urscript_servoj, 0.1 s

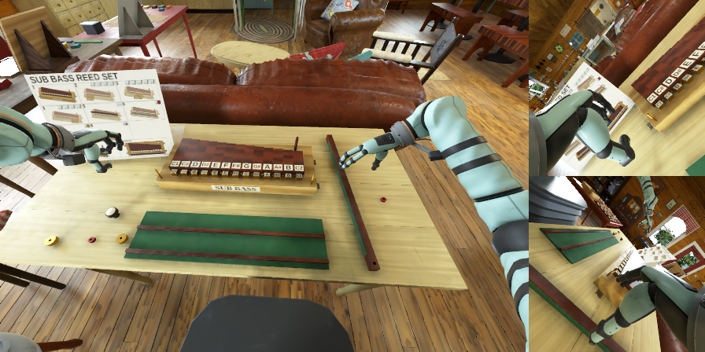R joints 50 52 -21 79 139 -111 -33, 524 -250 918, -1 15 -99, -7 99 15, 81, tips 13 -10 103, 20 89 104, 5 90 105. L joints 35 117 -36 125 85 -41 61, 452 398 993, 8 0 -100, -100 -1 -8, 28, tips 13 -12 90, 13 -67 91, 6 -37 63. Torso joints 217. Base. Camera 156 5 1332, 61 4 -79, 6 -100 -1
servoj([0.8808, 0.9079, -0.3586, 1.3731, 2.4332, -1.9306, -0.5755]) # right
rq_move(0) # right
set_thumb([0.013, -0.010, 0.103]) # right
set_index([0.020, 0.089, 0.104]) # right
set_middle([0.005, 0.090, 0.105]) # right
servoj([0.6196, 2.0410, -0.6345, 2.1898, 1.4754, -0.7203, 1.0644]) # left
rq_move(167) # left
set_thumb([0.013, -0.012, 0.090]) # left
set_index([0.013, -0.067, 0.091]) # left
set_middle([0.006, -0.037, 0.063]) # left
set_torso([0.217])
set_base([0.000, 0.000, 0.0000])

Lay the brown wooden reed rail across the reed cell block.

servoj([0.8688, 0.8990, -0.3563, 1.3695, 2.4189, -1.9244, -0.5895]) # right
set_thumb([0.013, -0.008, 0.104]) # right
set_index([0.020, 0.085, 0.105]) # right
set_middle([0.005, 0.087, 0.105]) # right
set_thumb([0.013, -0.011, 0.090]) # left
set_middle([0.006, -0.037, 0.062]) # left
